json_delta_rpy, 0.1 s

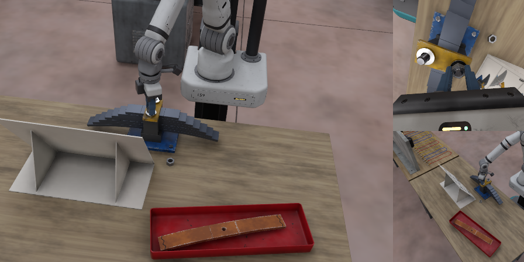R 448 -193 158, -1 0 -100, 90 43 -1, 24. Base. Camera 1531 17 1059, -74 -4 -67, -10 99 6

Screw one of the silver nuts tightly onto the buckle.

{"arm": {"position": {"x": 0.0, "y": -0.1, "z": 0.0}, "rotation": {"roll": 0.3, "pitch": 0.1, "yaw": -12.2}, "grip": 0.00}}
